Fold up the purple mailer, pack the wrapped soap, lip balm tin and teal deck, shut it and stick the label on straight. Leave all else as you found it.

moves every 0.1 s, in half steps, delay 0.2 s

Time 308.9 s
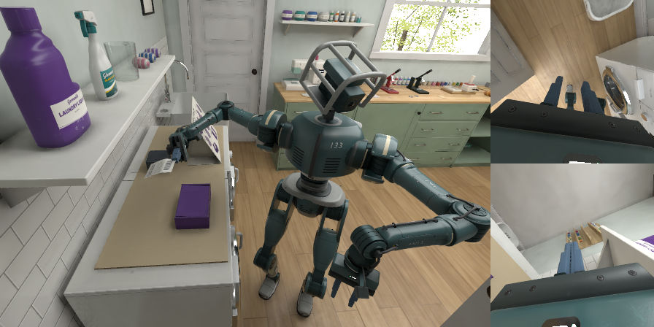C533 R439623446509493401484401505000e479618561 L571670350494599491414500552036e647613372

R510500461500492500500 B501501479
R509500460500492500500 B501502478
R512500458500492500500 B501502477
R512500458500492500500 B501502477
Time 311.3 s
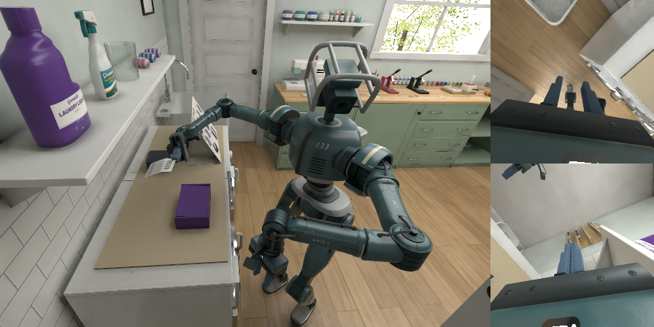C533 R439623447508493401485401506000e478615562 L515670364491599494445500584036e594613351

R511498456500490500500 B502502475
R511500456500490500500 B502501476
R511502456500490500500 B501501476
R511500456500490500500 B501502476
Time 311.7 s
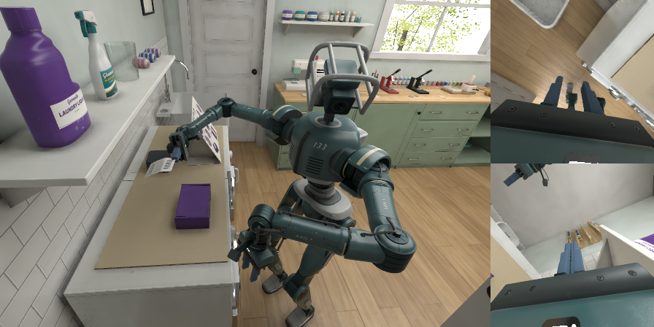C533 R439623447508494401484401505000e479614562 L507670369491599495451500587036e584613350

R512500458500492500500 B501502476
R513500455500492500500 B501502477
R510500457500492500500 B501502478
R510500459500492500500 B501501478
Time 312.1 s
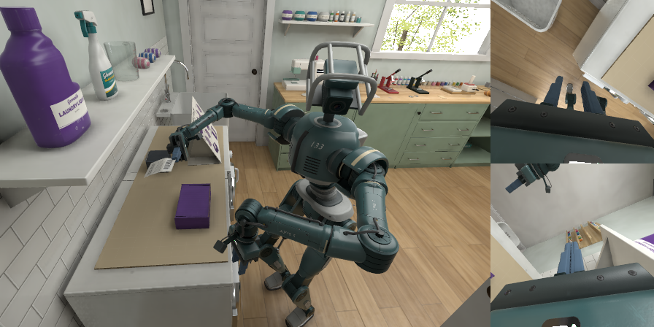C533 R439623447508493401484401505000e481614561 L499670374490599496458500591036e574613350

R511500461500492500500 B501501478
R511500461500490500500 B501502478
R510500461500490500500e484494463 B501502478
R510500459500492500500e485494465 B501501479
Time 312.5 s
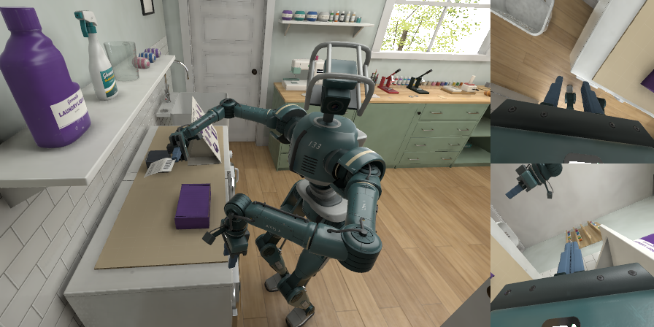C533 R439623447508493401484401505000e482614560 L492669380490599496464500593036e565613350

R510500461500492500500e485498465 B501501479
R509500464501492502500e485500467 B501501479
R509500464501494502500e486498469 B501502480
R510500463500494500500 B501502481
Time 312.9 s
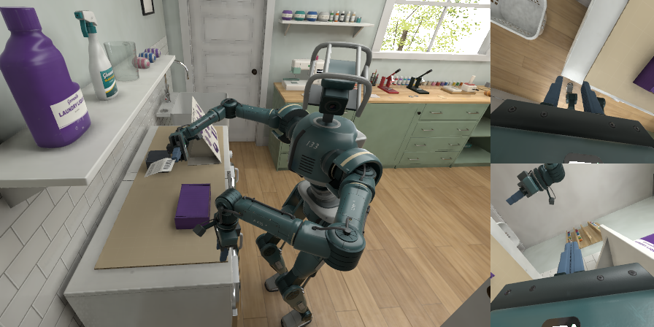C533 R439624448508494401485401505000e484614558 L485670385490599497471500596036e557613351

R510498463500492500500 B501501481
R508500467500492500500 B501501482
R507500470500494500500 B501501482
R508500467500494500500 B501501482
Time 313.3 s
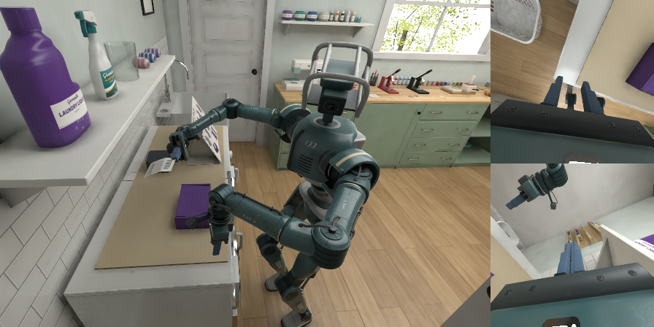C533 R439623447508494401485401505000e486613557 L480669391490599498476500597036e549613352

R509500469500494500500 B501501483
R508500471500494500500 B501502484
R508500471500494500500 B500502484
R507500470500494500500 B500501485
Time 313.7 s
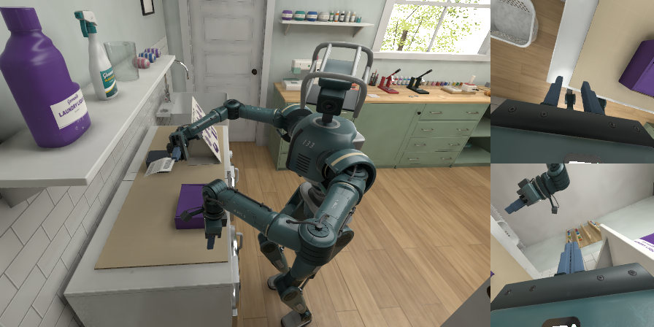C533 R439623448507494400485401505000e487614555 L475670396489599498482500598036e542613354

R507500474500494500500 B501501486
R506502477499494498500 B501501486
R507502474499494498500 B501501486
R505500475500496500500 B501501487
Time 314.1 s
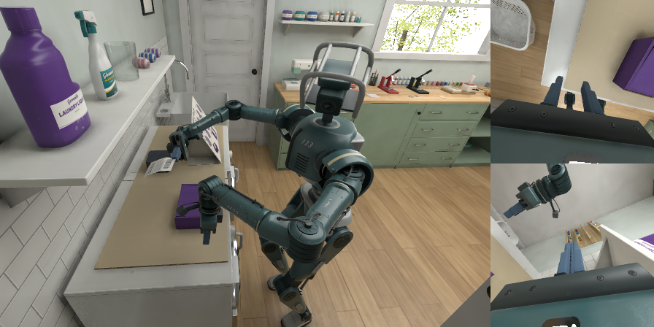C533 R439623448508493401485401505000e489614554 L471670400489599499486500599036e537613355

R504500478501496502500 B500501488
R505500479500496500500 B500500489
R506498481500496500500 B501500490
R504500482500496500500 B501501490
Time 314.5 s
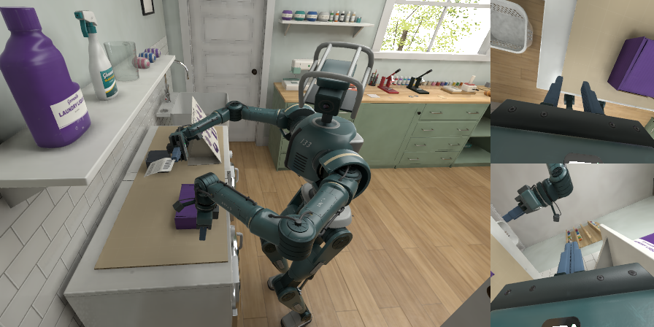C533 R439624448507493400485401505000e490615553 L468670404489599499490500599036e532613357

R504500482500496500500 B500501490
R505500484500496500500 B500501491
R504498487 B500500493
R503500487500498500500 B500500493
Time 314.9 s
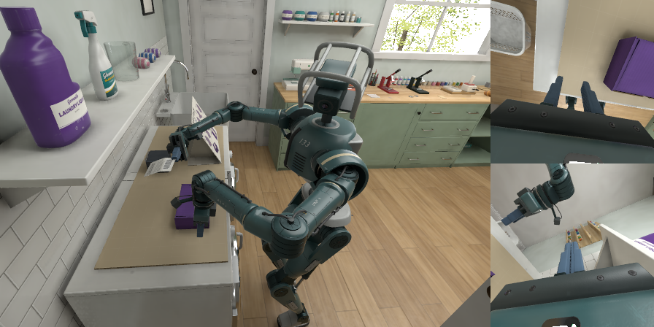C533 R439623448508493400485401505000e492615552 L466669408489599499493500600036e528613358

R501500488500498500500e497492486 B501501493
R502500490500498500500 B501501494
R502500490500498500500 B500500496
R503500492500498500500 B500500496
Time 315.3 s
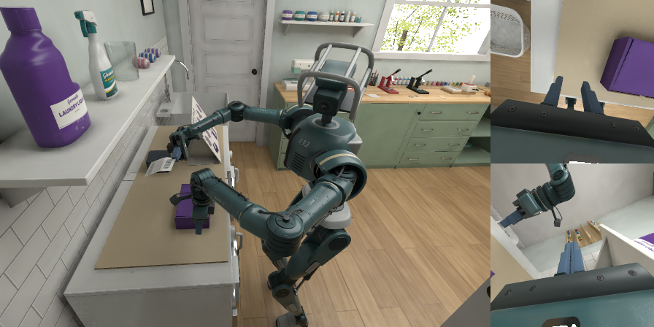C533 R439623448507493400485401505000e492614551 L464670410489599500495500600036e526614359

R504500494 B500500496
hold
R500502496 B500500498
R501500497500498500500
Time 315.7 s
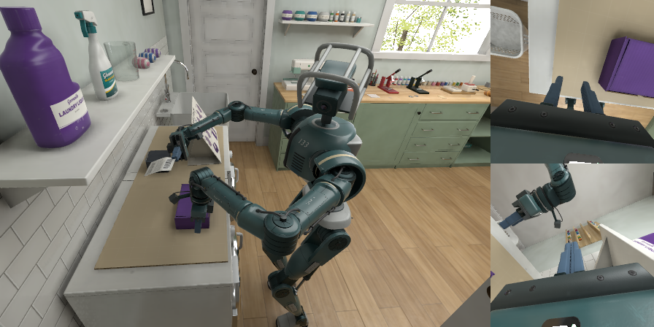C533 R439623448507493400485401505000e493614550 L464670411489599500496500600036e525614360

hold
hold
hold
R517522525501496493500
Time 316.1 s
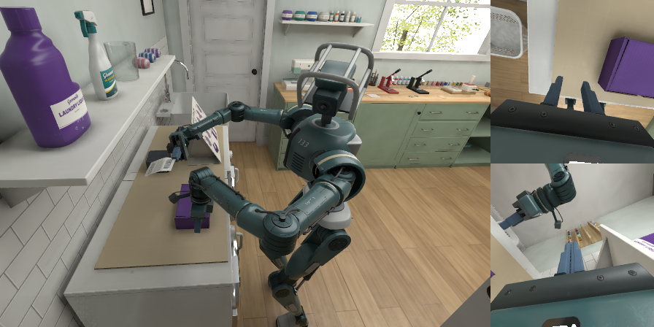C533 R439623448508493401485401505000e493614550 L464670411489599500496500600036e524614360

R533542551502492486500 L497498504500504500504
R539550563503490483500 L489484523497520495500
R538548561503490483500 L480468544495538489500
R537550560503490483500 L475462553495546489500
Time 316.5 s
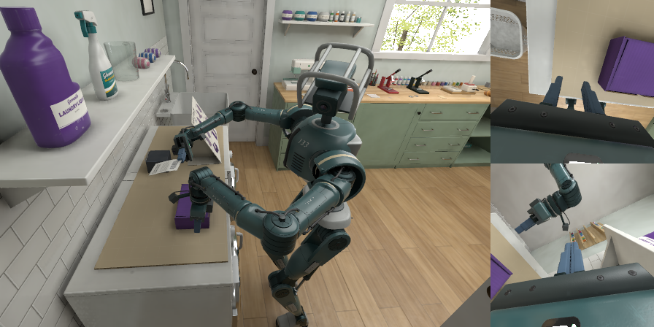C533 R445631457512494401476403503000e495617558 L463668413491600500503500600040e522613362

R539552559503490483500 L475462553495548489500
R536554553502492486500 L474462551494546488500
R532560546503492487500e515518526 L474460551494546488500
R523570531502494490500e506524508 L474462554496548488500
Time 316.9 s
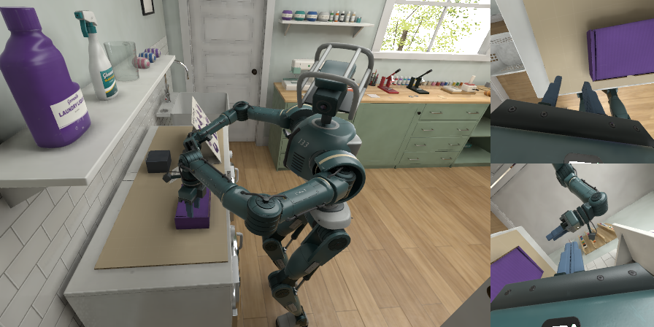C533 R453642470517494402464407500000e500621568 L457660425500600497538503592040e512609375

R514574513e499532494 L473464557496546488500
R506552504 L471470566495540491500
R500522500 L473478579496532493500
L476488586496518497500e477486606
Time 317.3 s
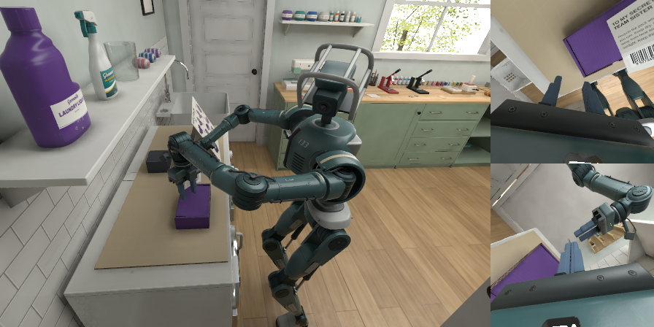C533 R457656474519494402459409498000e501626569 L451652438507599493567500574040e504605394

L479500582
L487504554500500500500
L494504523
L498500505
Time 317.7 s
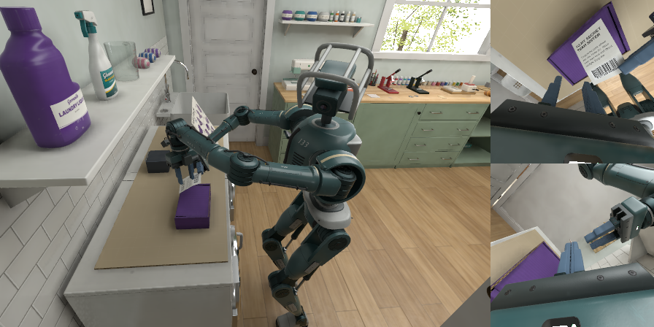C533 R457657474519494402460409498000e501627568 L446650455509599491573500568040e501604414

L501500502
hold
hold
R500518500500498500500 L488516506505500504500
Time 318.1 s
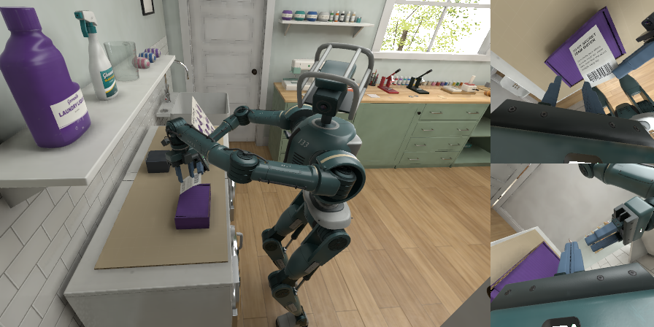C533 R457657474520494402460409498000e501627568 L446650456509599491573500568040e501604415

R500534500500496500500 L475530513508498507500
R500540500500496500500 L470536515509498509500
R502540499500496500500 L470534515509498509500
R506538499 L471534514509498509500
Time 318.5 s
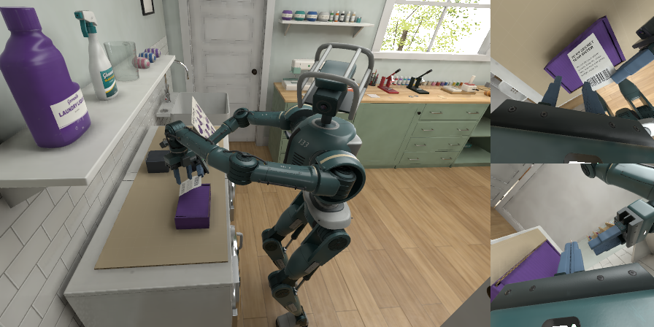C533 R457663474522494403460409497000e500630566 L442656458504600496572500569040e500607416

R509536500 L472534516509498509500
R510538502 L472534516509498509500
R512534501 L474536515510498511500
R507524501 L483546511511498512500
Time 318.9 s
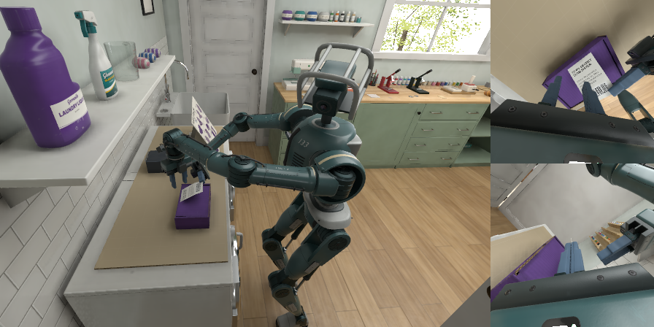C533 R459671474523494403460409497000e500635564 L436664461498600503571500570040e500612419

R503514501 L493556508511498512500e502528459
L497560508513500512500e502528459
L500560509513500512500
L500550504508500507500
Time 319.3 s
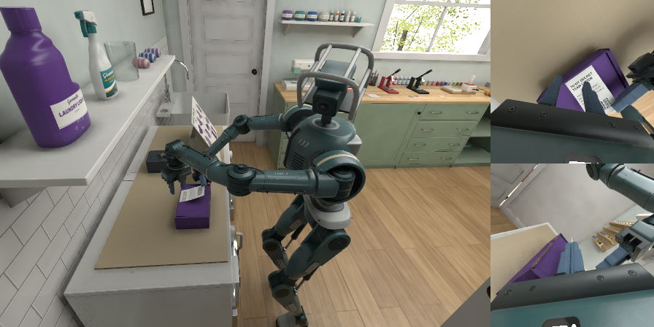C533 R460675474523494403460409497000e501638563 L433676463489599511571500571040e500618412

L500538500
L500522500
R502498499500500500514
hold
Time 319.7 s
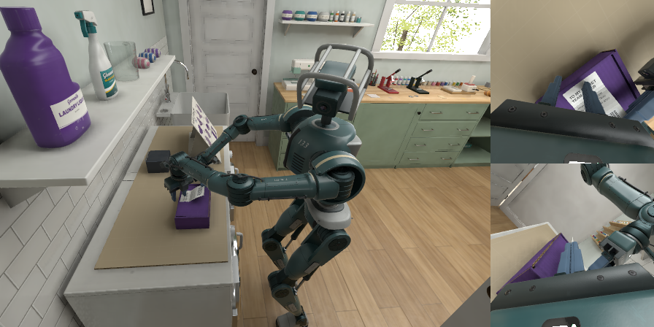C533 R460675474522494403460409496000e501638563 L434683464486598515571499571040e500623410

hold
hold
R502500504
R521492519
